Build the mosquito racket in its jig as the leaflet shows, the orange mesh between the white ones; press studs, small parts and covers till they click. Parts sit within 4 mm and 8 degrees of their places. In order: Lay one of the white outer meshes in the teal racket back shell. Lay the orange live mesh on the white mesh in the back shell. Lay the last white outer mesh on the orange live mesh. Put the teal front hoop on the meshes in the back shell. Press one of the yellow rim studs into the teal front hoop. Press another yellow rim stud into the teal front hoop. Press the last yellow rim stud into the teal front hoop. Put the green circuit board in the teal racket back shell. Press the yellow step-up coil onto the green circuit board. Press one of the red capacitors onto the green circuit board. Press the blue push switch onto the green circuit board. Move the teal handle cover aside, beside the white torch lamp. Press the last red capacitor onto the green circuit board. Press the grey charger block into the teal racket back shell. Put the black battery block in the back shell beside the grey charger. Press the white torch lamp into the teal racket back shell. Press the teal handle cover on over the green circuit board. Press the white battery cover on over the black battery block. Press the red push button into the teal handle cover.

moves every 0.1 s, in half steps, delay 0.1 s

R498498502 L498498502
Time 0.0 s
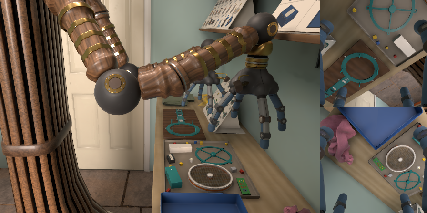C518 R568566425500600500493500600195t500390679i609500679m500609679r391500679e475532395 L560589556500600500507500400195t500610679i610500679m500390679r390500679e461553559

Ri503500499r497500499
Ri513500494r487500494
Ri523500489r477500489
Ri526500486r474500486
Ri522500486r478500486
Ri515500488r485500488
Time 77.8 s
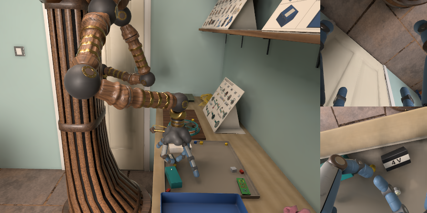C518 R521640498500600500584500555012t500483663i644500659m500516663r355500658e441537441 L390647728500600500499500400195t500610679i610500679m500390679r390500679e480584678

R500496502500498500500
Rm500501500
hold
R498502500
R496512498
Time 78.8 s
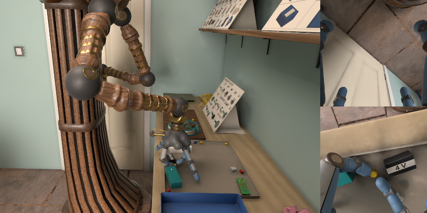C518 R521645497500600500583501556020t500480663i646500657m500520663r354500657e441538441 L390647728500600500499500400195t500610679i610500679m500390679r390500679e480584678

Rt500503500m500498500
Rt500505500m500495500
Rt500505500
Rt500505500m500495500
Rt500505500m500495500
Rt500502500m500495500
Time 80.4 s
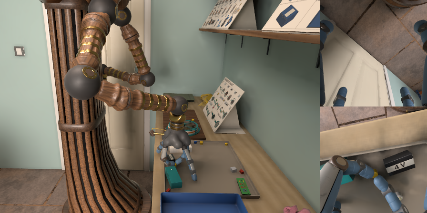C518 R521643497500600500583500556007t500488663i632500668m500514663r370500669e440538441 L390647728500600500499500400195t500610679i610500679m500390679r390500679e480584678

R500472502
R498482500
R498492502
R498498502
hold
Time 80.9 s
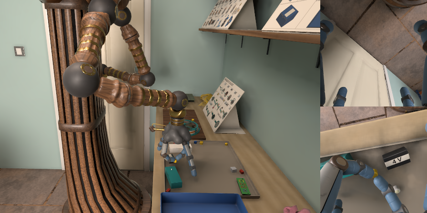C518 R521638497500600500583500556007t500488663i627500671m500514663r373500672e440536440 L390647728500600500499500400195t500610679i610500679m500390679r390500679e480584678

hold
hold
R500468504
R503440510
R512436538
R525446567
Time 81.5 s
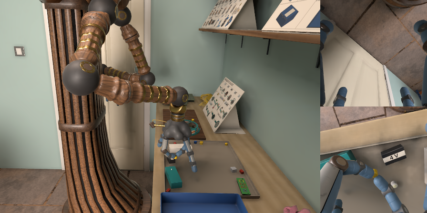C518 R521632498500600500583500556007t500488663i627500671m500514663r373500672e441533439 L390647728500600500499500400195t500610679i610500679m500390679r390500679e480584678

R536468589
R539490599
R539498603
R539498601
R537498601e587536552
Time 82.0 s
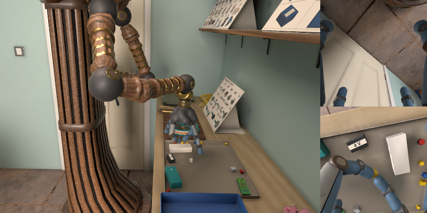C518 R530625521499600500583501556007t500488663i627500671m500514663r373500672e460541446 L390647728500600500499500400195t500610679i610500679m500390679r390500679e480584678

R537498601
R539498601
R539500599
R537500599
R537498599
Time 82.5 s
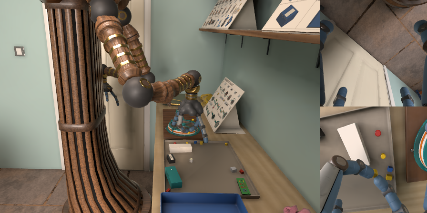C518 R541625549499600500583501556007t500488663i627500671m500514663r373500672e483551463 L390647728500600500499500400195t500610679i610500679m500390679r390500679e480584678

R537498599
R537500597e568512576
R536508593e562508573
R531516582e549508568
R518524550
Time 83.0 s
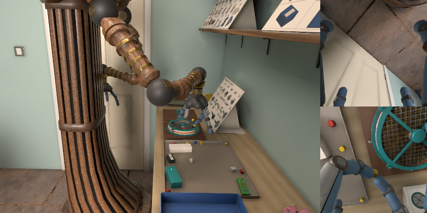C518 R552626575498600499583502556007t500488663i627500671m500514663r373500672e503556485 L390647728500600500499500400195t500610679i610500679m500390679r390500679e480584678

R508528521502500496500
R502520502t500502499i500500501m500494496
hold
R498498496
hold
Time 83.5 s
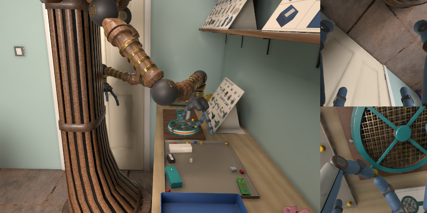C518 R555631583500600500583501556007t500487663i627500671m500514663r373500672e505558491 L390647728500600500499500400195t500610679i610500679m500390679r390500679e479584678

hold
hold
hold
R498498496
hold
hold
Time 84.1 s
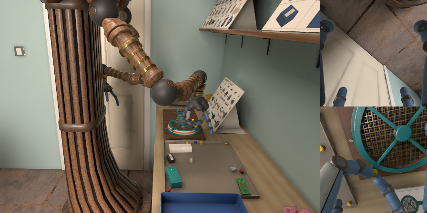C518 R555631583500600500583500556007t500487664i627500672m500513663r373500672e505558491 L390647729500600500499500400195t500610679i610500679m500390679r390500679e479584678

hold
R498504500
R500508502
R500508502
R498506500
R498510498
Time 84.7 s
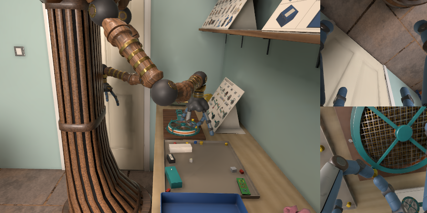C518 R555633583500600500583500556007t500487664i627500672m500513663r373500672e505558491 L390647728500600500499500400195t500610679i610500679m500390679r390500679e479584678

R498512498
R498512500
R498508500t500504497
hold
hold
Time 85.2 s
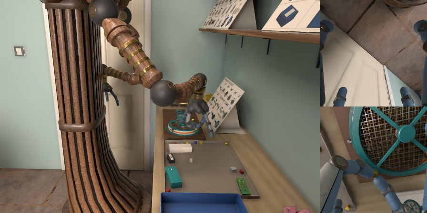C518 R555635583500600500583500556007t500487663i627500672m500514663r373500672e504559492 L390647728500600500499500400195t500610679i610500679m500390679r390500679e479584678

Rt500502499m500498498
Rt500500501m500499500
Rt500499500m500501500
R498504500t500498500m500502500
Rt500497500m500503500
Rt500496501m500504501
Rt500494501m500505501
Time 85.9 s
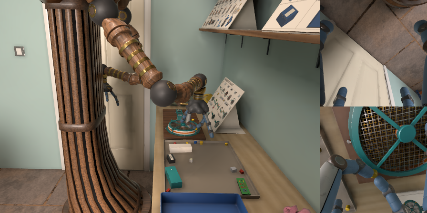C518 R555636583500600500583500556011t500485663i627500672m500516663r373500672e504559492 L390647728500600500499500400195t500610679i610500679m500390679r390500679e480584678

Rm500503500
Rt500498500i508500495m500501500r492500495
Ri513500491r487500491
R498490498i514500490r486500490
R500476496i511500491r489500491
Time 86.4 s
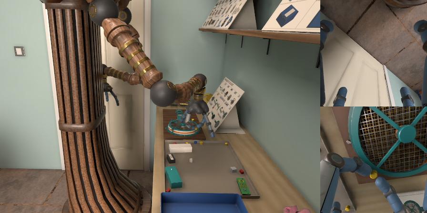C518 R555636583500600500583500556019t500481663i635500666m500519663r364500666e504559492 L390647729500600500499500400195t500610679i610500679m500390679r390500679e479584678

R514466487500490500500i507500494r493500494
R533466472500474500500i505500496r496500496
R551474460500460500500t500506500i503500497m500495500r497500497e535448474
R560488454500452500500e537444474
R562496451500446500500t500506500m500495500
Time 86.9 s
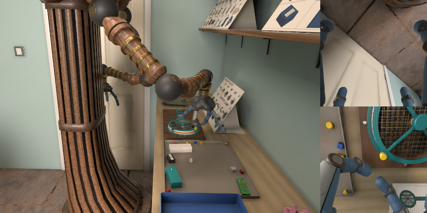C518 R564628576500600500568500573014t500483663i645500658m500517663r355500658e509552488 L390647729500600500499500400195t500610679i610500679m500390679r390500679e480584678

R562496451500446500500t500502498i500499500m500497498r500500501
R560496450500446500500t500504497i496500504m500494496r505500504
R560498450500446500500t500501500i501500500m500499500r499500500
R562500451500446500500t500500501r499500499
R562502451502446498500e525460497
